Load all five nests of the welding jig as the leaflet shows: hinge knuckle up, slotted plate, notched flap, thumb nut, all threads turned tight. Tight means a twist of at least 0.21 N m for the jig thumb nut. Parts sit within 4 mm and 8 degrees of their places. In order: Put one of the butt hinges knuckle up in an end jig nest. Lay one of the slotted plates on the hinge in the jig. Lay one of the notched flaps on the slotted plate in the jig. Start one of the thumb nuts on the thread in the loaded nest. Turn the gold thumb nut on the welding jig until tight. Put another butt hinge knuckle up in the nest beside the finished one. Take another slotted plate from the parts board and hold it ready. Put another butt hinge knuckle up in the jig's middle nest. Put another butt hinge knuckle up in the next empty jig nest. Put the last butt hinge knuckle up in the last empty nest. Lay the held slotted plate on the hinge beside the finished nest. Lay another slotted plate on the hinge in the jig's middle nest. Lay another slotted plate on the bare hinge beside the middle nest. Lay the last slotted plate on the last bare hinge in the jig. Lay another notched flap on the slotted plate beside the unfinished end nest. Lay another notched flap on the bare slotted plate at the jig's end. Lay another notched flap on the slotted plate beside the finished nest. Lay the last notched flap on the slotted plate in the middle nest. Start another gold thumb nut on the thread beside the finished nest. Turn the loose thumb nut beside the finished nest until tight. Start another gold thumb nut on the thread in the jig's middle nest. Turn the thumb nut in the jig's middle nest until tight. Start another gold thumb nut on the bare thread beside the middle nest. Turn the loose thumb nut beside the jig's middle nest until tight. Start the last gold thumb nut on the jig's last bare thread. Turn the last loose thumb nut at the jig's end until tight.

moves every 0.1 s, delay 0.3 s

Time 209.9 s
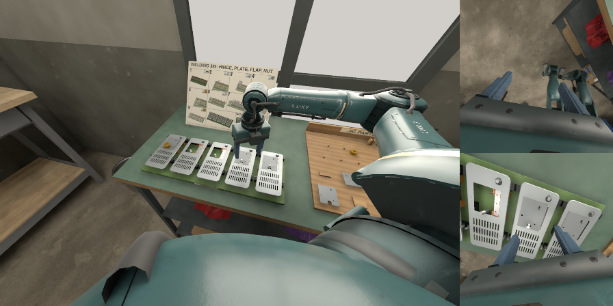C546 R523604345500600501595500533071e596548320 L395573258501600500593499538094e372532187 E475546

R556503490500481499500
R556502490500482499500
R556502490500482500500
R555503490499482500500
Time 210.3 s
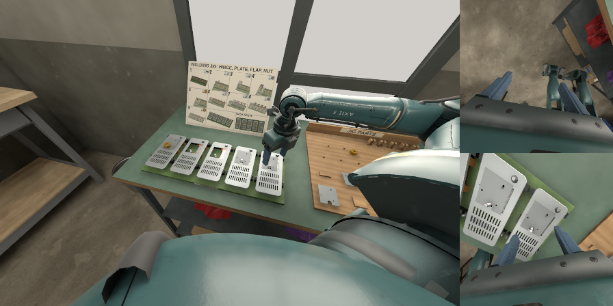C546 R547605340500600501582499557071e613543302 L395573258501600500593499538094e372532187 E475546

R555503490499482499500e518488454
R556502490500481499500e514491454
R556502490500481500500
R556503490500482500500
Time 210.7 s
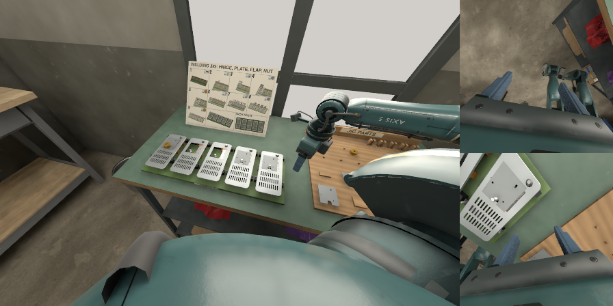C546 R570606336499600500565500576071e623538282 L395573258500600500593499538094e372533187 E475546

R556504490500482499500
R555503490500481499500
R552503491500482499500e501498474
R537509493500487500500e500500486
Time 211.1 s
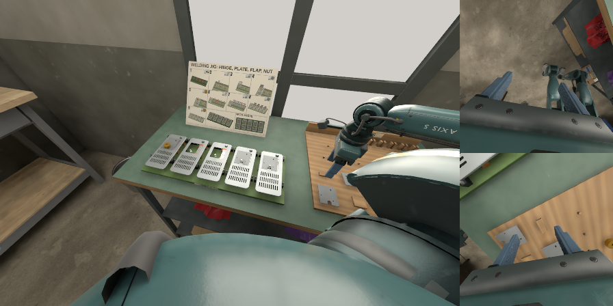C546 R593607331499600500543500590071e626534265 L395573258500600500593500538094e372533187 E475546

R521513497500493500500e500501496
R508510499
R502504500
hold
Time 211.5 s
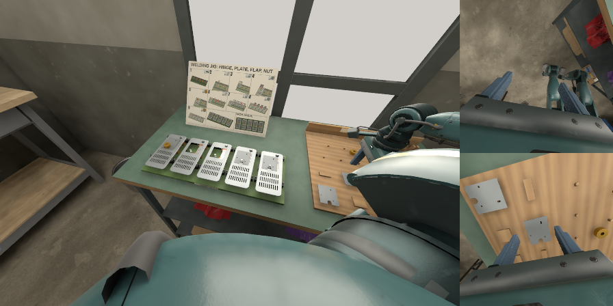C546 R611610327499600500523500597071e626533258 L395573258500600500593500538094e372532187 E475546

hold
R500508500
R501515500500501499500
R501515500
